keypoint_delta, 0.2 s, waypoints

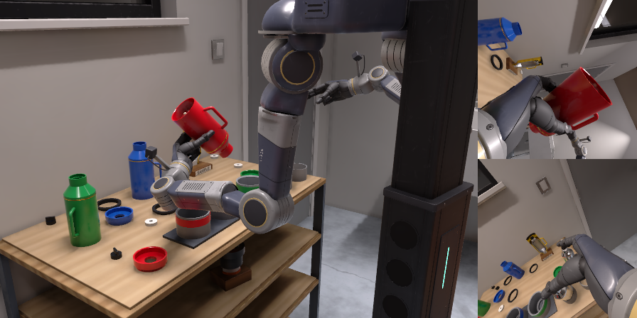R 257 273 1514, -88 43 -21, -23 0 97, 96, tips 15 -12 123, 24 104 125, 6 106 126, -10 40 66, -21 40 59. L -111 312 1203, 69 -52 50, 52 -12 -84, 79, tips 14 3 125, 24 -91 125, 6 -91 125, -11 -43 56, -22 -41 51. Base. Camera 615, 0 31 95, 100 1 0

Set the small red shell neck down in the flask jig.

R500500500t500499500i500502500m500500500r500500500l500500500 L503521500473472494498471474t504455496i498523499m500521497r500500500l501501501 B500500500
